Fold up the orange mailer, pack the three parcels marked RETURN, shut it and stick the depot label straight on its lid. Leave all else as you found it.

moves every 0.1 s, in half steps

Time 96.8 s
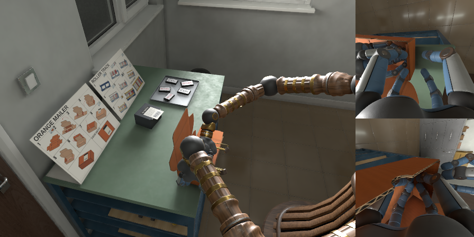C542 R519730411475558422421441482016t500484679i517500679m500519680r484500679e624685523 L517714397509597524545518412060t500540679i539499678m500460679r460499679e559646286

Rm503500500r488490504
Rm502500500 L502498498
Rt500491504m502500500 L502500500
Rm502500500 L502506500
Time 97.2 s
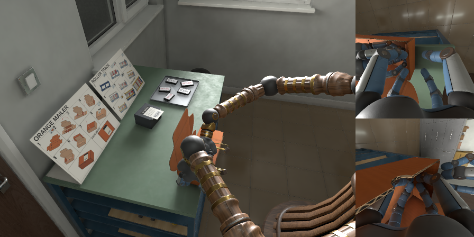C542 R519730411475558422421441482015t500483679i517500679m501518679r484500679e624685523 L517714397508597524545518412060t500540679i539499678m500460679r460499679e559646287

L504514499
Rm501500500 L504516499
Rr487490504 L502514500
Rm500499500 L502516500
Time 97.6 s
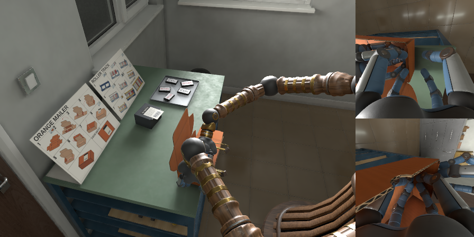C542 R519730411475558422421441482015t500483679i517500679m501517679r484500679e624685523 L517716397508596525545519413060t500540679i539500678m500460678r460499679e559648286

Rt500491504 L502522500i501500501m500500501
Rr488491504 L500528500
Rm499500500 L500532498i501501502
L502532498496500499500
